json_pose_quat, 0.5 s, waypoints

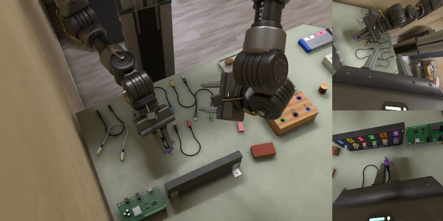R 535 -97 72, 65 17 -74, 25 -97 0, 12. L 523 21 268, -62 -45 -64, -78 39 49, 50. Camera 989 -182 998, -53 11 -84, 29 96 -6
{"right": {"position": [0.535, -0.097, 0.072], "rotation": [0.048, -0.926, -0.119, -0.355], "gripper": 0.012}, "left": {"position": [0.523, 0.021, 0.268], "rotation": [0.424, 0.551, -0.719, -0.013], "gripper": 0.050}}

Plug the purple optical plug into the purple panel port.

{"right": {"position": [0.578, -0.120, 0.046], "rotation": [0.018, -0.963, -0.064, -0.262], "gripper": 0.000}, "left": {"rotation": [0.425, 0.551, -0.719, -0.013]}}
